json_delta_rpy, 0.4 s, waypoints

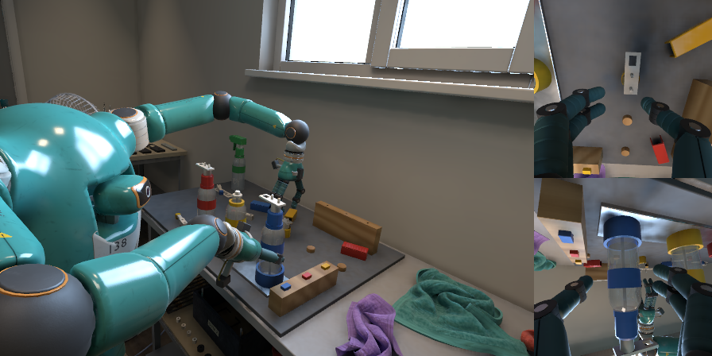R 441 31 129, 37 77 -53, -90 43 0, 76, tips 0 -47 146, 12 45 146, -12 46 146. L 499 328 125, -2 -1 -100, 72 69 -3, 44, tips 0 31 146, 12 -30 147, -12 -30 146. Base. Camera 469 -603 510, -4 95 -31, 99 7 8

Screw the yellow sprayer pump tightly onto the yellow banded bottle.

{"right": {"position": {"x": 0.1, "y": -0.2, "z": -0.1}, "thumb": {"thumb_x": 0.0, "thumb_y": 0.0, "thumb_z": 0.1}, "index": {"index_x": 0.0, "index_y": 0.4, "index_z": 0.0}, "middle": {"middle_x": 0.0, "middle_y": 0.8, "middle_z": 0.0}}, "left": {"position": {"x": 2.5, "y": 15.3, "z": -22.0}, "rotation": {"roll": 0.1, "pitch": -0.3, "yaw": 0.7}, "grip": 0.36, "thumb": {"thumb_x": 0.0, "thumb_y": 0.3, "thumb_z": 0.1}, "index": {"index_x": 0.0, "index_y": -0.4, "index_z": 0.1}, "middle": {"middle_x": 0.0, "middle_y": -0.4, "middle_z": 0.1}}, "base": {"forward": 0.0, "left": -0.1, "turn_left": 0.0}}
